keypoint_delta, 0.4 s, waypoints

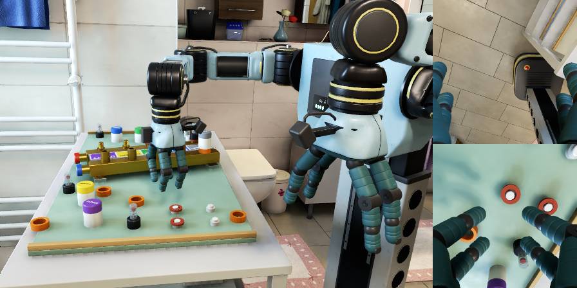R -98 339 776, 0 100 0, 47 0 -88, 35, tips 19 -26 131, 19 25 131, -19 25 131, -19 -25 131. L 161 225 432, 0 100 0, -54 0 84, 112, tips 19 66 131, 19 -66 131, -19 -66 131, -19 66 131. Base. Camera 432, 1 31 95, 100 -4 0

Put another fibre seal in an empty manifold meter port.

R506510493498499502501499494t500499500i500502500m500502500r500498500 L499500501501500500501499500 B500500500
